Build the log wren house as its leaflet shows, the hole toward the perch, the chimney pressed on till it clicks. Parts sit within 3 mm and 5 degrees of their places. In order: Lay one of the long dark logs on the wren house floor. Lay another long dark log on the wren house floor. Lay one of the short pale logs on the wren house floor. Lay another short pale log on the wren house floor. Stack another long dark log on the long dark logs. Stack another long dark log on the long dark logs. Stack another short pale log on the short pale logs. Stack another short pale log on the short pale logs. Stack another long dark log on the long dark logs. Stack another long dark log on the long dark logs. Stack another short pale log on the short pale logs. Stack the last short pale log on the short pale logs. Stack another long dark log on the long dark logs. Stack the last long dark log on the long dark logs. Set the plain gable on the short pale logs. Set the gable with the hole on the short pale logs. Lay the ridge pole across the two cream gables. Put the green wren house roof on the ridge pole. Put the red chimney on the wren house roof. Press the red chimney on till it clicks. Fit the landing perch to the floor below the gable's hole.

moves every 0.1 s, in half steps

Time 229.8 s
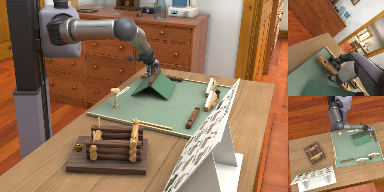C522 R513655688507599513541485590027t513520605i520559605m505559606r491534555e483578599

hold
R498502501
hold
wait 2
Rt500505500i500494500m500494500
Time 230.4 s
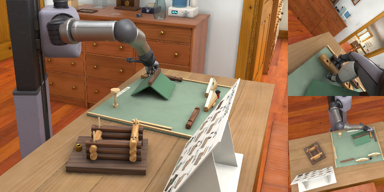C522 R512657688507599513541485590027t513520605i520559605m505559606r491534555e483579599

hold
Rt500506500i500494500m500494500
Rt500502500i500494500m500494500
Rt500503499i499498499m500498499
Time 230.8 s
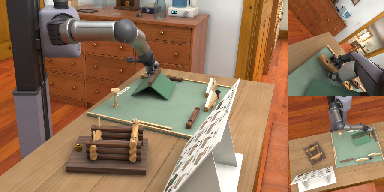C522 R512657688507599513541485590018t513523605i521553606m505553606r491534555e483579599

Rt501508498i499497499m500497498r500500499
Rt501513496i499496498m500495497r500500498
Ri499495498
R498490501t501513496i499494498m500494497r500500498
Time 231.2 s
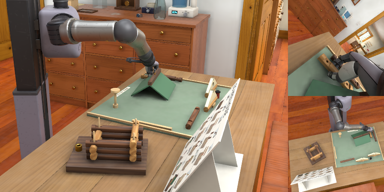C522 R512657688507599513541485590016t513524604i520553605m505553606r491534553e483580599

R498474501t501512497r500500498
R500446503498502501500r500500498
R500418503498506501500r500500498
R500390500498512501500
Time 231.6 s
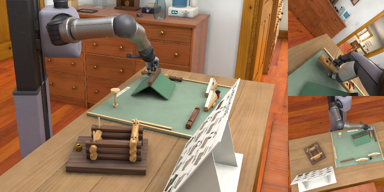C522 R513650688506599513542486590016t513524604i520552605m505552605r491534551e482573599

R499370493500518500500m499494498r500500498
R500366472500520500500
R499378439498522501500r500501498
R499406405498522501500e430456415
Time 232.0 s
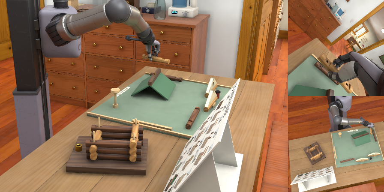C522 R513628684507599512552486584016t513524604i520552605m505552605r491534549e475558594

R502442377498522501500e425488396
R502472361498520501500r500501499e420514390
R503490353498520501500e414530392
R501496359498520501500e413540401
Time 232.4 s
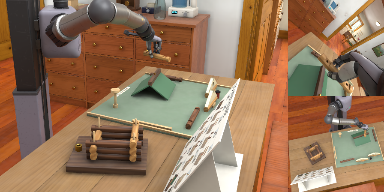C522 R514621661508599510562487577016t513524604i520552605m505552605r491536548e462558576

R501498369498520501500e416546414
R501500388498516501500e426546432
R501500406498514501500e437544448
R501500435497510500500
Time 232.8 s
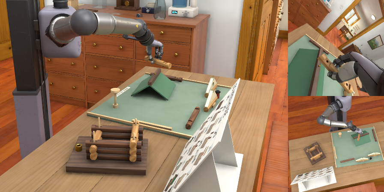C522 R514621641509599509570487571016t513524604i520552605m505552605r491536547e449566563

R501500463
hold
hold
hold
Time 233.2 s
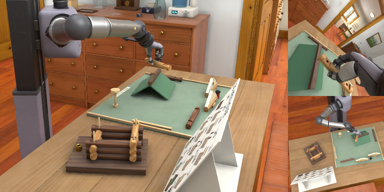C522 R514621636509599508572488569016t513524604i520552605m505552605r491536547e446568560

hold
hold
R500498503t500512496m500495498r500500499
R501496504
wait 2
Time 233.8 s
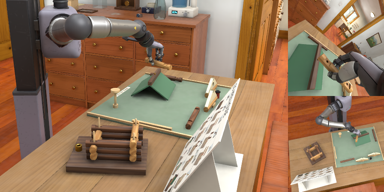C522 R515621636509599508572488569016t512524604i520552605m505553605r491536547e446568561

hold
B500500499
B500496491
B499489477
B497481461
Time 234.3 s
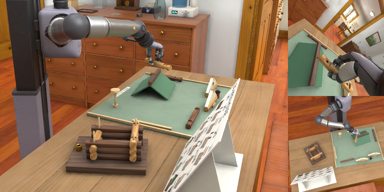C522 R514621631509599507574488567016t512524604i520552605m505553605r491536547e443568557

B496475448
B495470437
B494467431
R498498501 B494466429
